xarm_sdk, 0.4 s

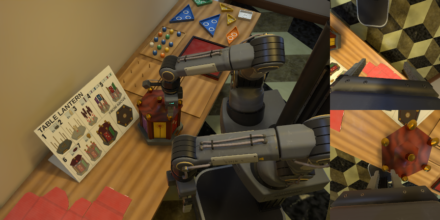R 393 -143 1048, 0 0 -100, -12 -99 0, 33. L 435 223 1124, 0 0 -100, 0 100 0, 110. Base. Camera 556 573 1987, -12 -60 -79, -98 20 0
right.set_servo_cartesian([392.6, -143.3, 1048.1, 180.0, 0.0, -6.8])
right.set_gripper_position(253)
left.set_servo_cartesian([434.8, 222.7, 1123.7, -180.0, -0.1, 180.0])
left.set_gripper_position(850)
base.move(0.0, 0.0, 0.0)

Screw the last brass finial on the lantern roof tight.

right.set_servo_cartesian([393.1, -143.3, 1119.4, 180.0, 0.2, -6.7])
right.set_gripper_position(538)
left.set_servo_cartesian([434.9, 222.7, 1123.5, -180.0, -0.1, 180.0])
